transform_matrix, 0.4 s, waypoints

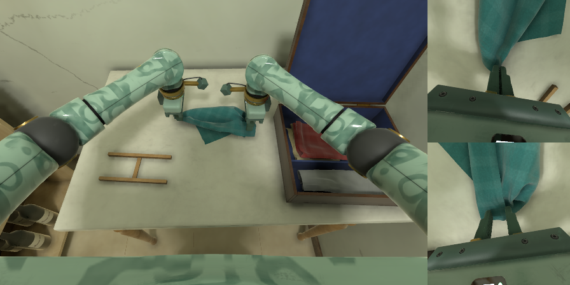R 545 -116 26, 2 0 -100, 100 0 2, 27. L 567 114 35, 8 0 -100, -100 1 -8, 2. Base. Head 0 58. Camera 133 0 566, 53 0 -85, 0 -100 0
right matrix: 0.004 1.000 0.020 0.545 1.000 -0.004 0.002 -0.116 0.002 0.020 -1.000 0.026; gripper: 0.027
left matrix: -0.010 -0.997 0.079 0.567 -1.000 0.010 0.000 0.114 -0.001 -0.079 -0.997 0.035; gripper: 0.002
base: 0.000 0.000 0.000
head: 0.001 1.012

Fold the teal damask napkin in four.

right matrix: 0.005 1.000 0.020 0.538 1.000 -0.005 0.002 -0.116 0.002 0.020 -1.000 0.028
left matrix: -0.010 -0.997 0.078 0.567 -1.000 0.010 0.000 0.114 -0.001 -0.078 -0.997 0.035; gripper: 0.004
